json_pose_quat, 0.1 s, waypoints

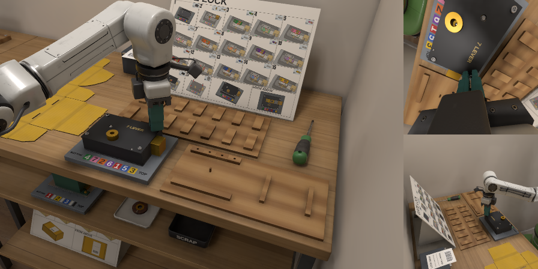R 697 43 922, 0 0 -100, 73 68 0, 8. Base. Camera 155 -299 1368, 74 31 -60, 41 -91 4
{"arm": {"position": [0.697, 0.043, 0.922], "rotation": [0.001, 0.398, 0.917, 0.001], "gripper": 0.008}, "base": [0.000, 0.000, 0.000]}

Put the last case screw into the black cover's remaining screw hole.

{"arm": {"position": [0.698, 0.043, 0.922], "rotation": [0.001, 0.658, 0.753, 0.000], "gripper": 0.000}, "base": [0.001, 0.000, 0.000]}
